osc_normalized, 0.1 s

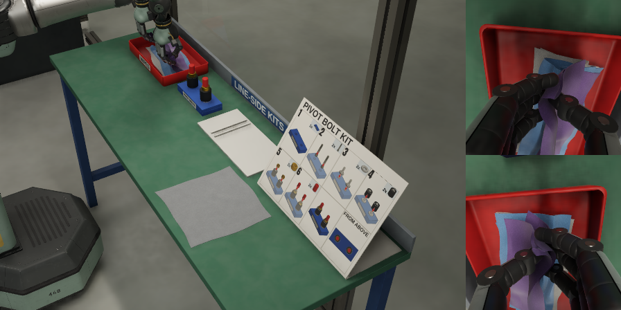R 657 -103 67, 12 0 -99, -99 2 -12, 0, tips 0 -8 143, 23 0 143, 0 8 148, -23 -4 144. L 660 78 72, 11 0 -99, 99 -1 11, 0, tips 0 14 143, 23 8 143, 0 -3 147, -23 5 143. Base. Camera -161 -1881 1224, 40 65 -64, 85 -52 0

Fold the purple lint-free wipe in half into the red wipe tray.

[-0.012, 0.000, 0.053, -0.003, -0.008, 0.000, 1.00, 0.000, 0.000, 0.000, 0.000, 0.000, 0.000, 0.000, 0.000, 0.000, 0.000, 0.000, 0.000, -0.015, 0.002, 0.052, 0.000, 0.000, 0.000, 1.00, 0.000, 0.000, 0.000, 0.000, 0.000, 0.000, 0.000, 0.000, 0.000, 0.000, 0.000, 0.000, 0.000, 0.000, 0.000]
